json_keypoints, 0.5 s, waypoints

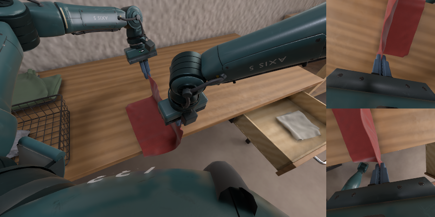R 361 70 944, 23 5 -97, 69 -72 12, 2. L 546 260 940, -7 -23 -97, -70 70 -12, 2. Base. Head 20 49. Camera 103 27 1294, 62 23 -75, 35 -94 0
{"right": {"points": [333.7, 63.2, 1060.3, 353.8, 77.3, 942.3, 368.9, 61.7, 945.0]}, "left": {"points": [554.2, 287.6, 1056.2, 538.8, 268.1, 938.3, 554.1, 252.6, 940.9]}, "base": [0.0, 0.0, 0.000], "head": [0.352, 0.850]}

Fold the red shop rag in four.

{"right": {"points": [297.9, 98.7, 1026.7, 319.4, 111.4, 908.9, 333.2, 97.1, 911.6]}, "left": {"points": [518.0, 323.1, 1022.9, 503.0, 302.3, 905.3, 517.2, 287.9, 907.8]}, "base": [0.1, 0.1, 0.000], "head": [0.350, 0.849]}
